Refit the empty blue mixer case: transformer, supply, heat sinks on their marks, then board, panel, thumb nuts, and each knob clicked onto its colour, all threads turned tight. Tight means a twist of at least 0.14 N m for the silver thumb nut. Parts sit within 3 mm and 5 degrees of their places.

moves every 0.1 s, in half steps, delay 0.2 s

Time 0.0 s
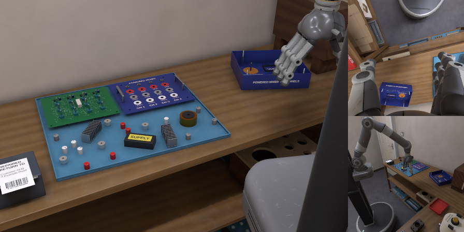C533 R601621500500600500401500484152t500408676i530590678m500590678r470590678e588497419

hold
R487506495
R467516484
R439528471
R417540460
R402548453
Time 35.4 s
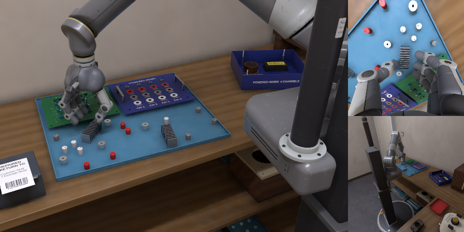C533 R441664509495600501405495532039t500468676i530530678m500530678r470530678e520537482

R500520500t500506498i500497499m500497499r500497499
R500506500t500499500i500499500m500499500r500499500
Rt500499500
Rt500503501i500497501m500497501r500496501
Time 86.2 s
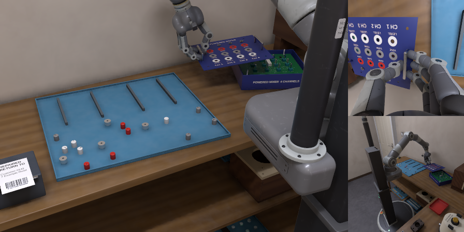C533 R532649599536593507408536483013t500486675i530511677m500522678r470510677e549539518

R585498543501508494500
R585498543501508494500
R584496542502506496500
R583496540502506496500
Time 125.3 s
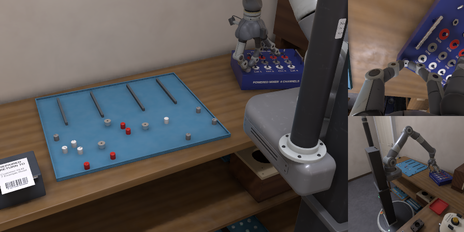C533 R574658589504600503587495549008t500483676i530625656m500514677r470624658e562525513

R498510501500618500500
R500510500500618500500
R498510501500618500500m500502502
R498510501498610501500
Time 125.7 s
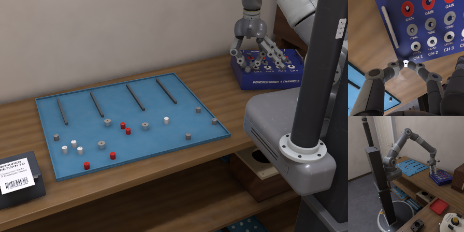C533 R575658589504600499593496463007t500483676i530625656m500514677r470624658e551531513

R498508501498568501500m500502502
R498508501500524500500
Rm500502502
hold
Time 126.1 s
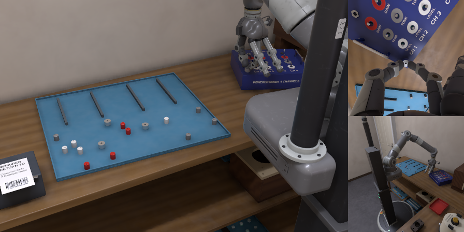C533 R575658590503600496554495416008t500483676i530625656m500514678r470624658e543538513

R497508499500494500500m500503503
R497500499500452500500
R497492499500408500500
R500494500500390500500
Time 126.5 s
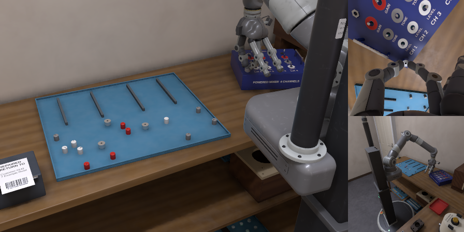C533 R575658589503600496560495420007t500483676i530625656m500514678r470624658e543538513

R499496498501386502500m500500499
R499498498498386501500m500499498
R500498500500386500500m500498498
R499500498500388500500m500499499
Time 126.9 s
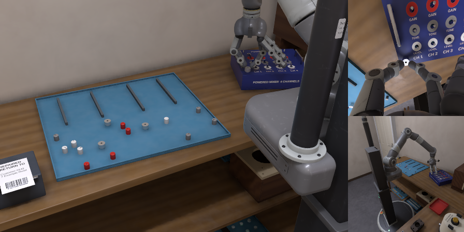C533 R574657589505600500600495492009t500483676i530625656m500516680r470624658e552530512

R501500497500388500500
R502508499500388500500
R502516499498402501500
R500512500498484501500e502506506
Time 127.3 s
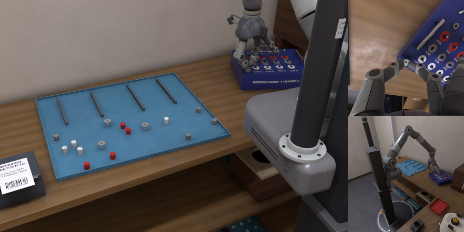C533 R574657589504600504569495572008t500483676i530625656m500515678r470624658e563524512

R497512499498572501500
R497512499500612500500
R499512498500618500500
R498512501500618500500
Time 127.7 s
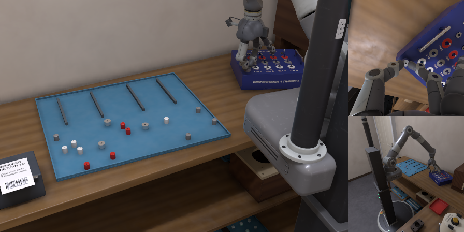C533 R575658589504600503574495567008t500483676i530625656m500514677r470624658e564524513

R498512501498618501500m500501502
R498512501498618501500
R498512501500618500500m500501502
R498510501500618500500m500502502
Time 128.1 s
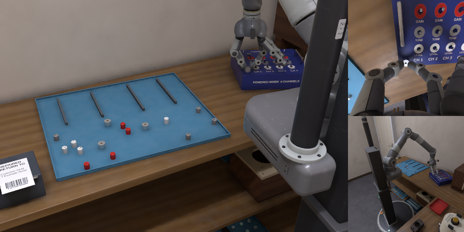C533 R575658589504600500599496485008t500483676i530625656m500514677r470624658e553530513

R498508501500602500500
R498500501500520500500m500502502
R497494499500432500500
R500494500500392500500
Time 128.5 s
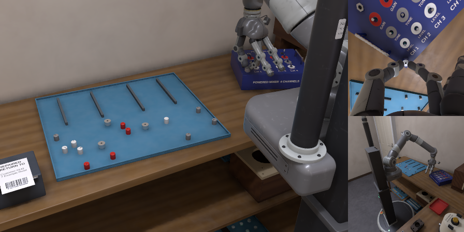C533 R575658589503600497563495422008t500483676i530625656m500514678r470624658e544537513

R500494500500386500500
R499496498500386500500m500499499
R499498498500386500500
R501500497500386500500m500499499
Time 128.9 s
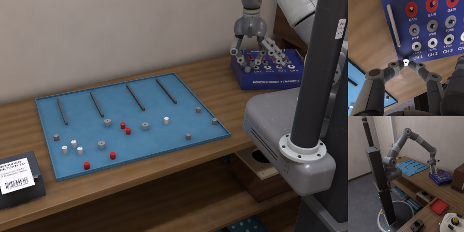C533 R574657589505600500600495491010t500483676i530625656m500516679r470624658e551531512

R502502499498386501500
R502508499498388501500
R502514499500404500500
R500512500500486500500
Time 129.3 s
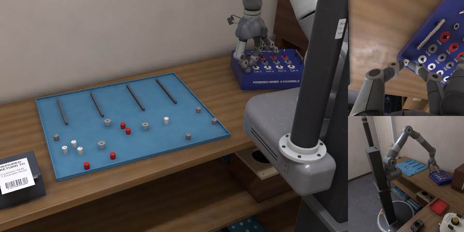C533 R574657589503600503569495572008t500483676i530625657m500515678r470624658e563524512

R497510499500572500500
R497512499500610500500
R498510501500618500500
R500510500498618501500e438538501
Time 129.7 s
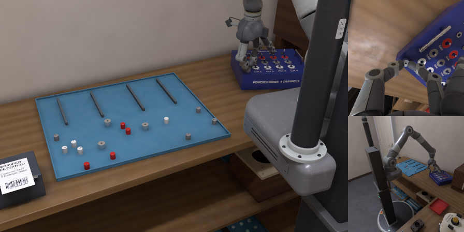C533 R574658589504600504574495567008t500483676i530625656m500515678r470624658e564524513

R498510501498618501500
R498510501500618500500
R498510501500618500500m500500501
R498508501500618500500
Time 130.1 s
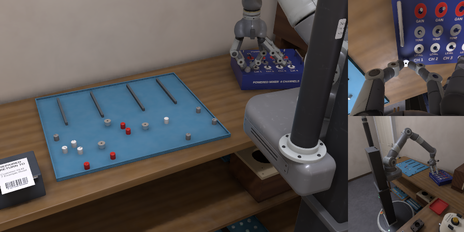C533 R575658589504600499599496485008t500483676i530625656m500515677r470624658e552530513

R498506501499602498500
R498498501499520498500
R500492500500432500500m500500501
R502492499501392502500m500500501
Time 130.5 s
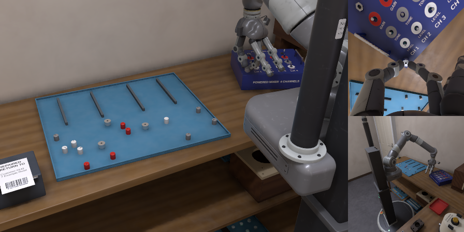C533 R575658589504600496563495422008t500483676i530625656m500514678r470624658e543538513

R499494498501386502500
R497498499500386500500m500500499
R500498500500386500500
R502498499500386500500
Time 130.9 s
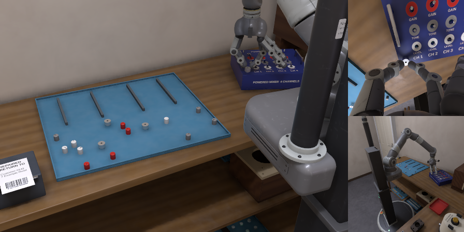C533 R574657589504600500600496491008t500483676i530625657m500515679r470624658e551531512

R501500497500386500500
R501508497500388500500
R502516499500404500500
R501512502500484500500
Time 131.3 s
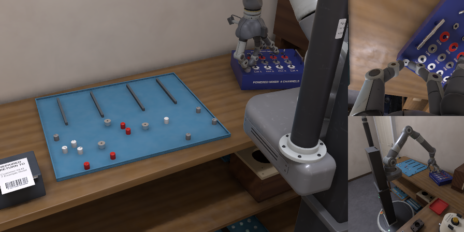C533 R574657589503600504569495572008t500483676i530625657m500515678r470624658e562524512

R497510499498572501500
R497512499498612501500m500501502
R498510501500618500500
R500510500500618500500
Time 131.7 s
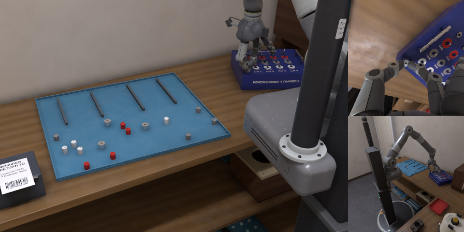C533 R574658589503600504574495567008t500483676i530625657m500514677r470624658e564524513

R498512501498618501500
R498512501498618501500m500502502
R498512501497618499500
R498510501499618498500m500503503
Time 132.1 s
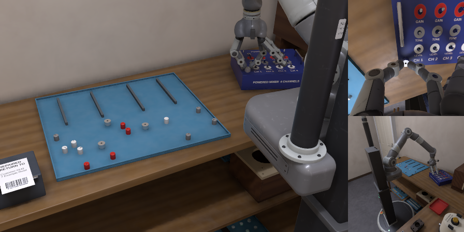C533 R575658590504600500599496485007t500483676i530625657m500513677r470624658e553530513

R498508501500602500500
R497500499501518502500
R497494499500432500500t500501500
R499494498500394500500m500503502
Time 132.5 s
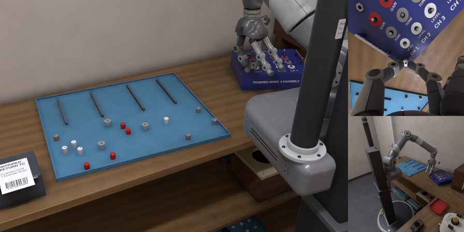C533 R575658590503600496563495423008t500483676i530625657m500514678r470624658e543538513

R499496498500386500500m500501500
R500496500500386500500m500499499
R500498500500386500500m500498498
R502500499498386501500
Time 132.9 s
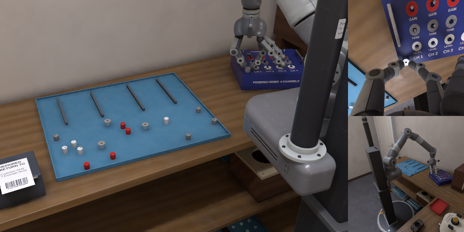C533 R574657589505600500600495492009t500484676i530625657m500516680r470624658e551531512

R501500497498386501500
R502506499501386502500
R502514499501404502500
R502514499500486500500
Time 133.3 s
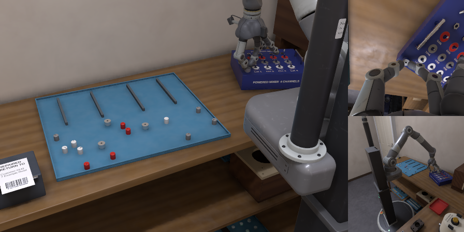C533 R574657589504600503569495572007t500484676i530625657m500514678r470624658e562524512

R499512498498572501500e455522502
R497512499498610501500e437530500
R497512499499618498500m500501501e438534501
R500512500497618499500t500499500e441538502
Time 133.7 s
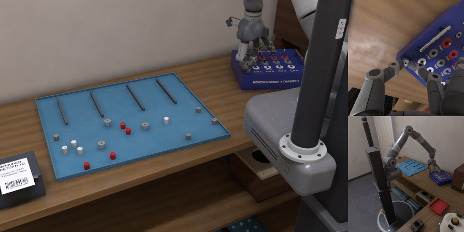C533 R575658589503600504574495567007t500484676i530625657m500514677r470624658e564524513

R500512500498618501500m500501502e443540502
R497512499500618500500m500502502e448542502
R497512499500618500500
R498510501500618500500m500503503
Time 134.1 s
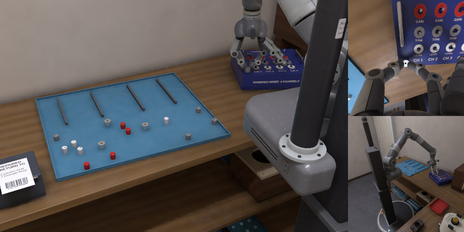C533 R575658589504600500599496485007t500483676i530625657m500513677r470624658e552531513

R498510501498610501500t500501500
R498510501498568501500
R497510499500524500500
R496510501m500504503
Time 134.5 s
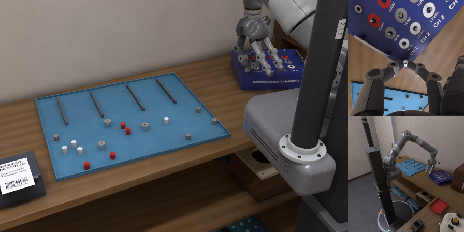C533 R575658589503600496557495418007t500483676i530625657m500513677r470624658e543539513

hold
R496508501500494500500
R497500499500454500500m500505503
R497494499500408500500
